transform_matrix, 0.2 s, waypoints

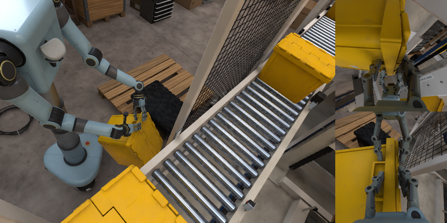R 507 -34 936, 49 61 -62, 86 -23 45, 38. L 526 19 930, 16 -68 -71, 85 -27 45, 52. Camera 489 -727 2077, 16 58 -80, 98 -1 19
right matrix: -0.132 0.864 0.486 0.507 0.756 -0.229 0.613 -0.034 0.641 0.448 -0.623 0.936; gripper: 0.038
left matrix: 0.503 0.849 0.162 0.526 0.679 -0.272 -0.682 0.019 -0.535 0.453 -0.713 0.930; gripper: 0.052

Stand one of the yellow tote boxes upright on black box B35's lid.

right matrix: -0.135 0.865 0.484 0.505 0.749 -0.231 0.622 -0.035 0.649 0.446 -0.616 0.941; gripper: 0.000
left matrix: 0.503 0.849 0.161 0.525 0.678 -0.272 -0.683 0.020 -0.536 0.453 -0.713 0.930
